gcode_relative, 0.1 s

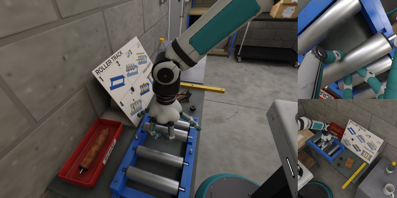R 509 85 90, 0 0 -100, 0 100 0, 35, tips 0 -26 146, 111 -36 130, 14 21 145, -14 22 146, -112 -37 129. Base. Camera 425 426 527, 29 -72 -63, -94 -34 -5

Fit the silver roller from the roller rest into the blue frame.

G91 G1 X-0.2 Y-0.4 Z-1.5 A0.0 B0.0 C0.0 S20.9
